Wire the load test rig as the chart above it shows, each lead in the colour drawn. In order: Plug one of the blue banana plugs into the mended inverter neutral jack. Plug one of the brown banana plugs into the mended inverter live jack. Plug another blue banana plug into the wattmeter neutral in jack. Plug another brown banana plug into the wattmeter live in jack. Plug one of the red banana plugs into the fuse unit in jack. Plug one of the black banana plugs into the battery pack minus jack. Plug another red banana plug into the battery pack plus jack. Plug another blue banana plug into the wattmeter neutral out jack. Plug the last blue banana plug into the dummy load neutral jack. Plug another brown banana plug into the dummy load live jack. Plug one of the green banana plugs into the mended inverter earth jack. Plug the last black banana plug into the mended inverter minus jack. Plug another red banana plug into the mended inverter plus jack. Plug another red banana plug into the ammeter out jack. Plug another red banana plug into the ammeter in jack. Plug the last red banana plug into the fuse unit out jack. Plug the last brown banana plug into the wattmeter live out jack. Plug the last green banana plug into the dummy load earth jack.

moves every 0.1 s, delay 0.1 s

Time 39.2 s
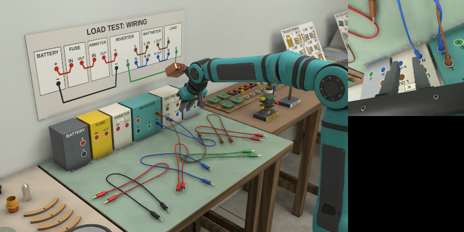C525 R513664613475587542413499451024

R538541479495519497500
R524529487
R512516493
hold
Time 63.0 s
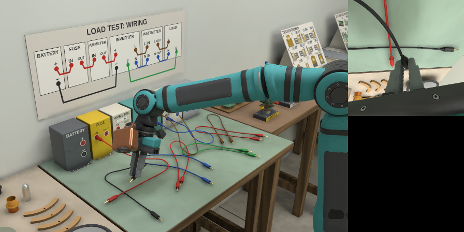C525 R468672504478590463585499447011

R463499532501550502500
R464500532500550503500
R464501532499550505500
R465502532499550507500
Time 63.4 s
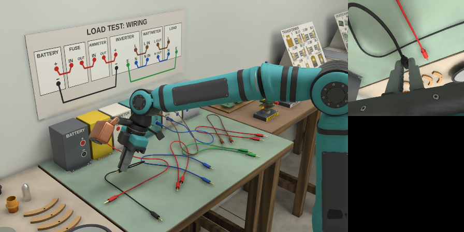C525 R456672514464591480547499412011

R465502532500550509500
R466502532501550510500
R467502531502549509500
R468502530503547508500
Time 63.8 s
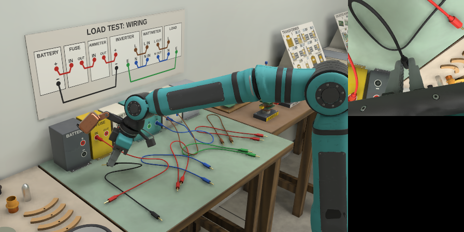C525 R446672523452588502496500400011

R465504532504546507500
R462506536504545505500
R461511537503537504500
R463515535502526502500
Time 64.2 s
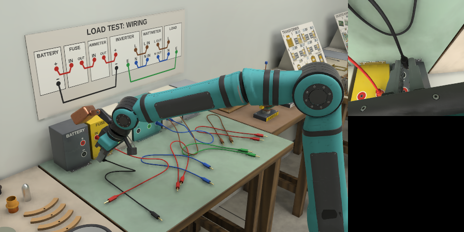C525 R435674533454584527449500414011

R473513526
hold
hold
hold
